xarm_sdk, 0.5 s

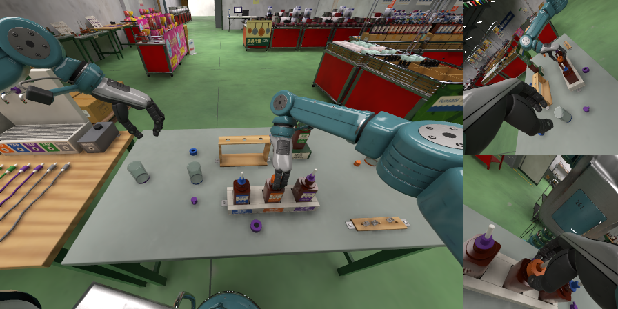R 475 -63 942, 0 0 -100, -100 0 0, 31, tips 15 23 124, 24 69 125, 6 68 125. L 440 310 1093, -1 0 -100, -57 82 0, 26, tips 15 -26 125, 23 -67 125, 6 -67 125. Base. Head 12 45. Camera 158 17 1340, 70 15 -70, 21 -98 0
right.set_servo_cartesian([475.5, -62.9, 942.5, -179.9, -0.1, -90.1])
right.set_gripper_position(273)
right.move_thumb(15.0, 22.9, 124.1)
right.move_index(23.9, 68.8, 125.2)
right.move_middle(6.2, 68.4, 125.5)
left.set_servo_cartesian([440.5, 309.7, 1092.6, 179.8, -0.3, -145.2])
left.set_gripper_position(227)
left.move_thumb(14.9, -26.4, 124.8)
left.move_index(23.3, -66.9, 124.9)
left.move_middle(6.1, -67.1, 125.2)
base.move(0.0, 0.0, 0.0)
head.move(12.0, 44.6)

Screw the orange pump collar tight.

right.set_servo_cartesian([475.1, -63.1, 941.3, -179.7, -0.2, -128.8])
right.set_gripper_position(122)
right.move_thumb(16.4, 38.8, 120.6)
right.move_index(23.0, 60.9, 123.1)
right.move_middle(6.2, 60.9, 123.3)
left.move_thumb(14.8, -26.5, 124.8)
left.move_middle(6.1, -67.0, 124.8)
base.move(0.1, 0.0, 0.0)
